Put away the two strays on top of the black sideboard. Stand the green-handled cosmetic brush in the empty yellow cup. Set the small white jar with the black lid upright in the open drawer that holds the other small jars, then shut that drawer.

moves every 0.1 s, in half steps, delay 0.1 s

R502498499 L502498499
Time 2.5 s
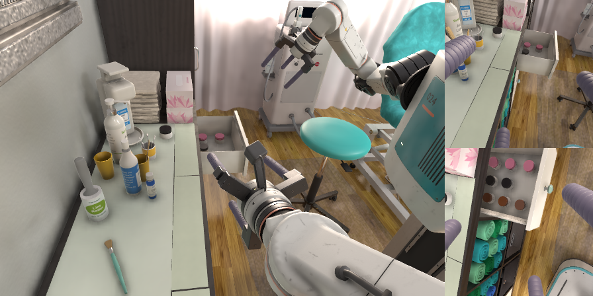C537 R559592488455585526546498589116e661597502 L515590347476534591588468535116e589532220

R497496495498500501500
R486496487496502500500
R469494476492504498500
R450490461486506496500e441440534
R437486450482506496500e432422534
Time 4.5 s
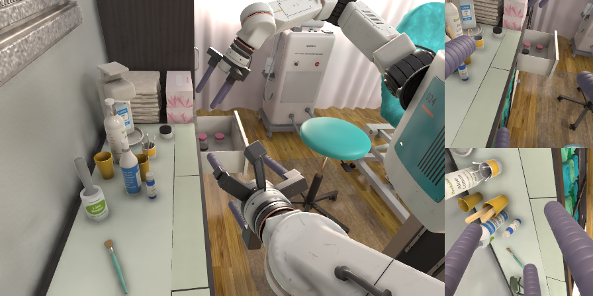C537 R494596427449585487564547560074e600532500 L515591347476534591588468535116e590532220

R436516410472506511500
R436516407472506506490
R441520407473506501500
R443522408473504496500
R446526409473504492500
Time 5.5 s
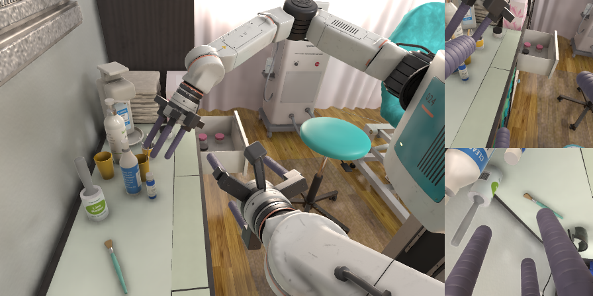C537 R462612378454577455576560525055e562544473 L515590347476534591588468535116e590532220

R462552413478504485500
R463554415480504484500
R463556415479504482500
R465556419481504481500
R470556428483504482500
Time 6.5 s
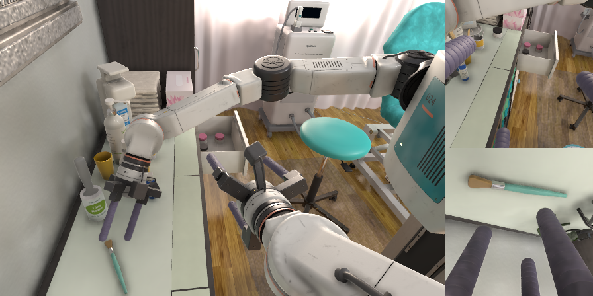C537 R444642338475573436593537506055e544576427 L515590347476534591588468535116e590532220

R490544473496502497500
R497530486
R500516496
R501504502
R504498500500500500500
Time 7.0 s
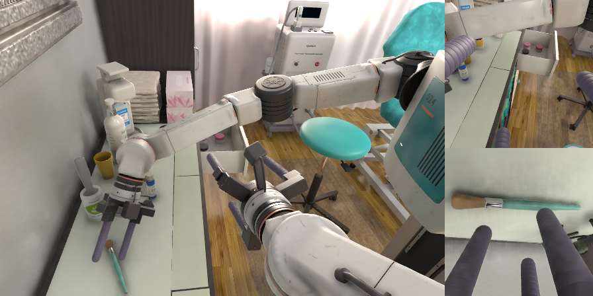C537 R442650334476572435593536505055e545582416 L515590347476534591588468535116e590532220

hold
R504498503
L503498501
hold
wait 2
R506494503
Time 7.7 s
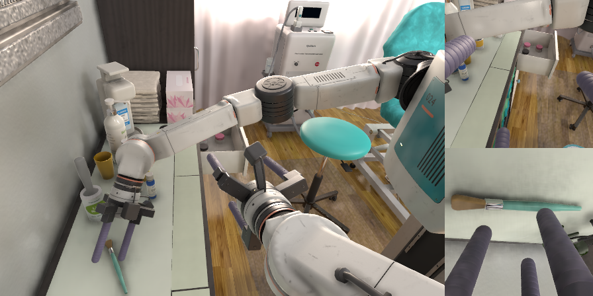C537 R442650334476572435593536505055e545582415 L515591347477534591588468535116e590532220

R509492504
hold
R506496503
hold
hold
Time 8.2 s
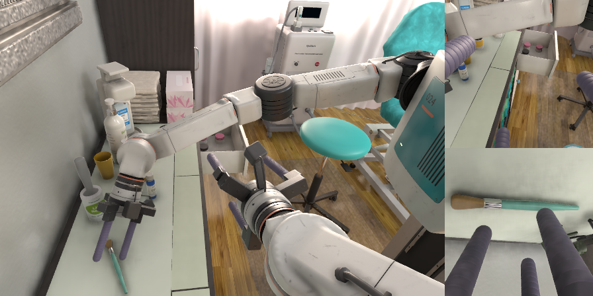C537 R443650334476572435593536505055e545581418 L515590347477534591588468535116e590532220

hold
R504500503
R504504503
R504508503
R505508502
R505508502
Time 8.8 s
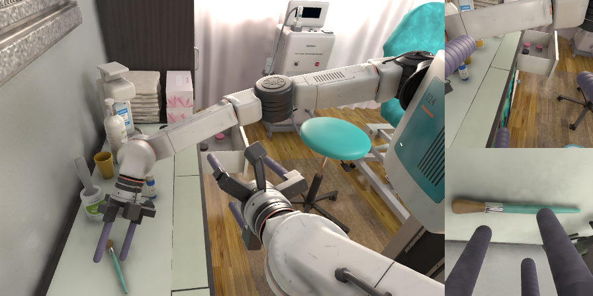C537 R442652334476572435593536505055e545583416 L515591347476534591588468535116e590532220

R505508504
R505508504
R504508503
R505508502
R505506502
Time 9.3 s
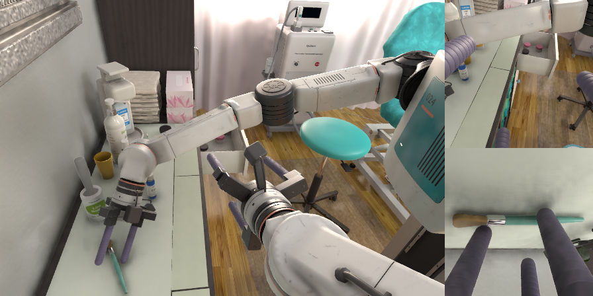C537 R442655334476572435593536505055e546584414 L515590347476534591588468535116e590532220

R505496502
hold
hold
hold
hold
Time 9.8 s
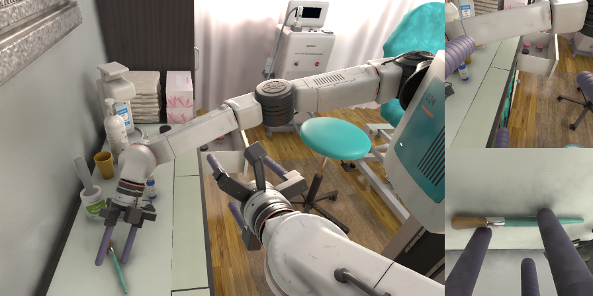C537 R442655334476572435593536505055e545584415 L515590347476534591588468535116e590532220

hold
R506500506500500500473
R507504510500502500460
R507508512500502500460
R505508513500500500464
hold
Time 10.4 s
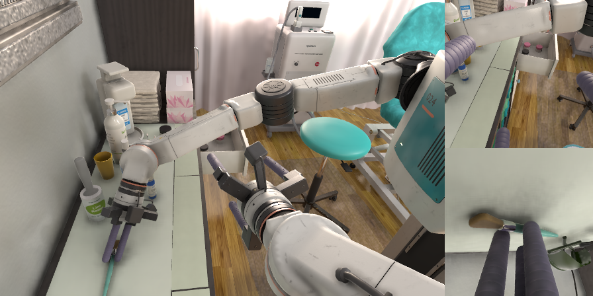C537 R443656336476572435593535505014e546585417 L515590347477534591588468535116e590532220

hold
hold
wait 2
R506500503
R506492503
R505482502
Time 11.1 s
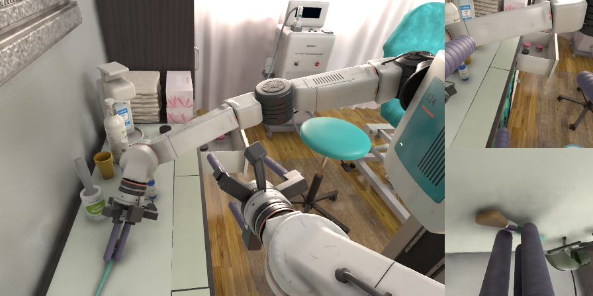C537 R443656336476572435593535505013e545585418 L515591347476534591588468535116e590532220

R504468500
R505460502
R506464503
R505474502
R504486503
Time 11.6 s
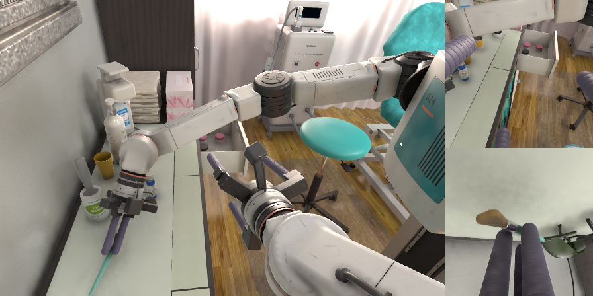C537 R443648336476572435593535505013e545580422 L515590347476534591588468535116e590532220

R504494503
hold
hold
R504494503503498501500
R506490503506494503500
R508482507512488505500
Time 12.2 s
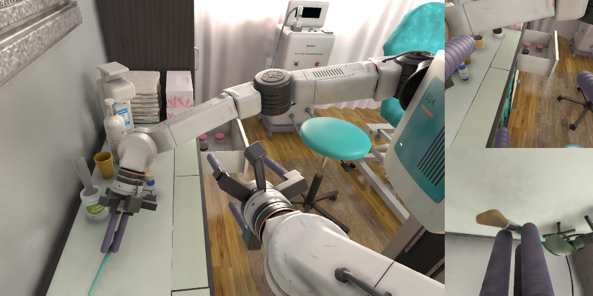C537 R443647336477574436593536508013e544579421 L515590347477534591588468535116e590532220

R511476512517484507500
R513470516521480509500
R513468520525478509500
R509464525525478509500
R508464527525476509500
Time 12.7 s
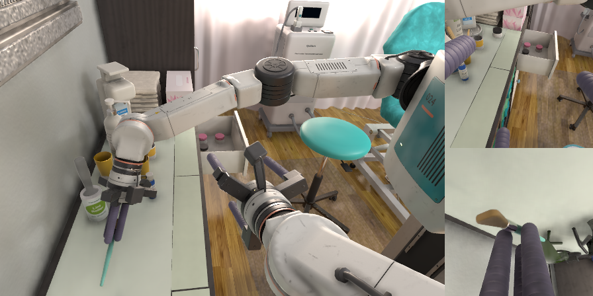C537 R445639341481584448586539532013e543569420 L515590347477534591588468535116e590532220

R508466532526476511500
R506464536526478511500
R504464541525476509500
R501464545525476509500
R499466548525476509500
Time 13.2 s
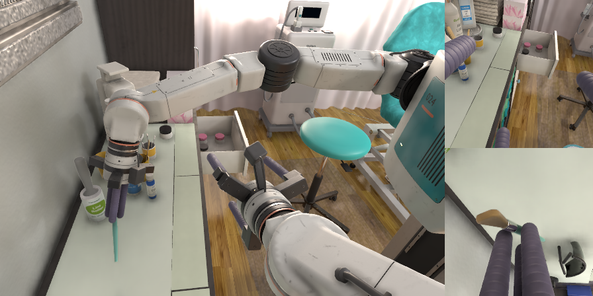C537 R445630351482592466572536560013e543558420 L515590347477534591588468535116e590532220

R498466551525476509500
R495466555523474508500
R493466558524474510500
R488466559522474511500
R484468559520474512500
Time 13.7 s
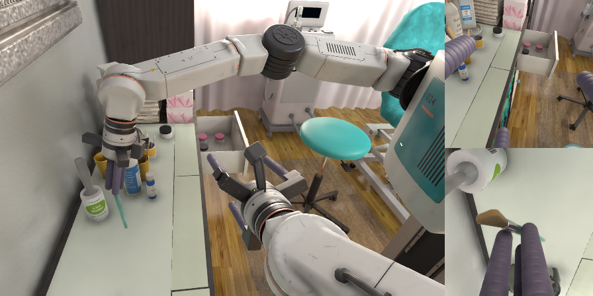C537 R443621365480596483551526582013e544550421 L515590347477534591588468535116e590532220

R478470557519474515500
R473472555520474516500
R470474555518474517500
R467474552517474518500
R461474550516474517500
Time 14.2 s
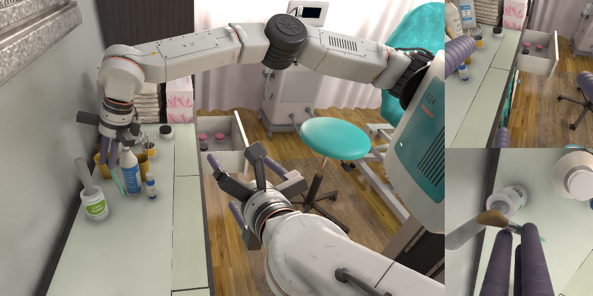C537 R434614380468595493525515595013e544546425 L515591347477534591588468535116e590532220

R457476551516474517500
R457480551517474518500
R455480551517474518500
R457482551517474516500
R459486550519474515500
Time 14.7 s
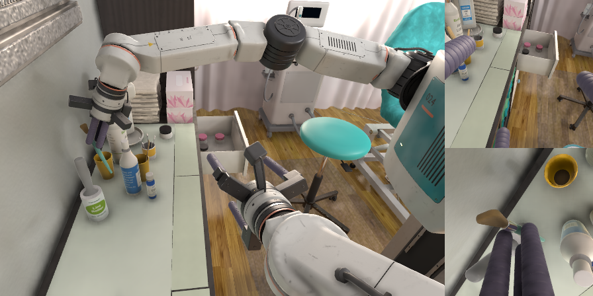C537 R421609394456590498499501600013e544548425 L515590347476534591588468535116e590532220

R464494547519474515500
R470498546520474512500
R477502542519476510500
R484506534516478509500
R493504524511486508500
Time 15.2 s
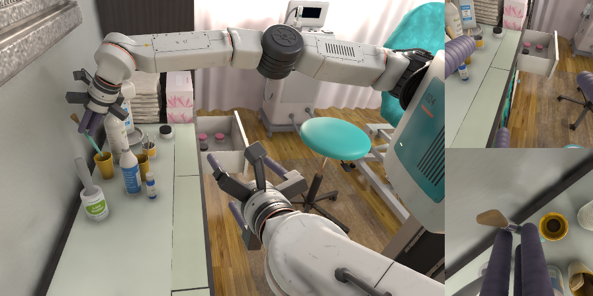C537 R412609405447585502476482595013e543553423 L515591347476534591588468535116e590532220

R500502516506492503500
hold
hold
hold
hold
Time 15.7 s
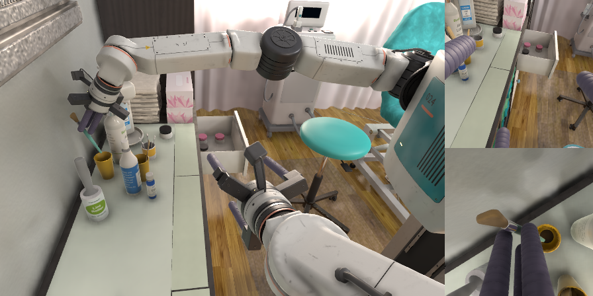C537 R411610406446584503473479594013e543553424 L515591347476534591588468535116e590532220

R506498503
hold
R508502502
R508508502
R509518504
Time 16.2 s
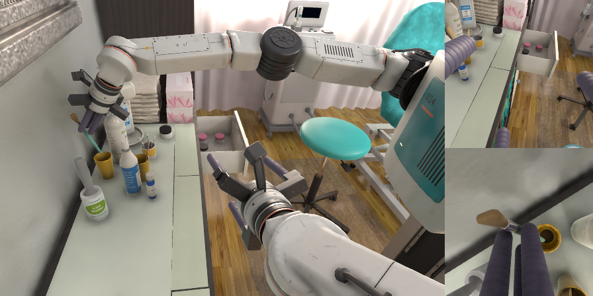C537 R411611407446584503473479594013e543554424 L515590347477534591588468535116e590532220

R511532503
R512542505
R512546505499498503500
R512544505
R511540503
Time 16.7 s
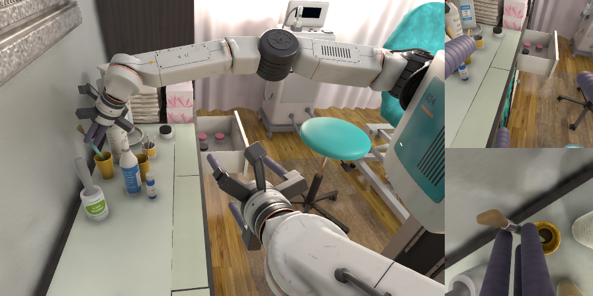C537 R413623407445583502472479594013e543557430 L515591347477534591588468535116e590532220

R508534502
R508528502
R508524502
R507522505
R507516505
